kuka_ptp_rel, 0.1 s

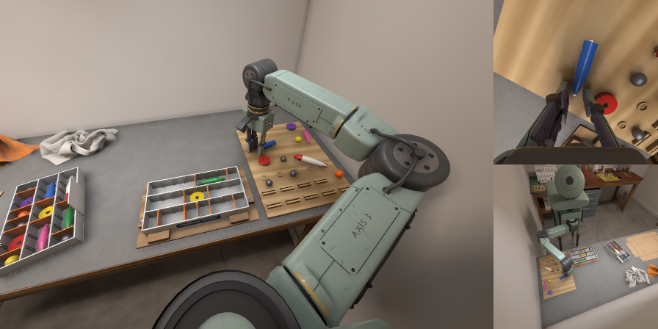R joints 70 102 -82 98 -77 96 -93, 706 -173 831, 0 0 -100, -84 -54 0, 24. Torso joints 531. Base. Head -14 46. Camera 234 -20 1262, 67 -17 -72, -24 -97 0

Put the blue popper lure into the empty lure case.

GRIP(6.0)
